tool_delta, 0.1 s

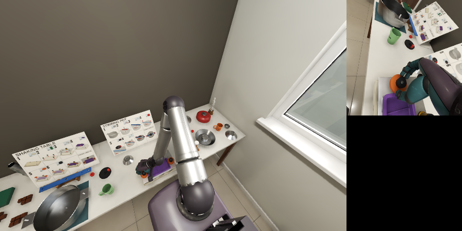R -209 876 295, -2 100 -2, -100 -2 8, 38, tips 15 20 125, 24 73 126, 7 73 126, -10 40 66, -21 39 60. Base. Camera 989, 0 71 71, 100 0 0

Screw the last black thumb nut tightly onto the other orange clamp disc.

R500500500500501500499t500500500i500500500m500501500r500500500l500499499 B500500500
